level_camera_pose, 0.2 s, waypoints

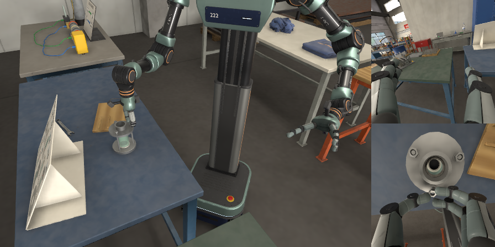R -237 682 910, 0 100 0, -38 0 92, 4, tips 0 -13 130, 12 11 131, -12 5 130. L 421 561 660, -71 7 -70, -66 28 69, 126, tips 0 75 145, 12 -74 147, -12 -74 147. Base. Camera 808, 0 60 80, 100 0 0
R441671477500600500462500592004t500500500i500500500m500500500 L605640415429507430434528569126t500500500i500500500m500500500 B500500500

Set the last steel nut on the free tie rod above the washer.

R440671477500600500462500592000t500503498i500495497
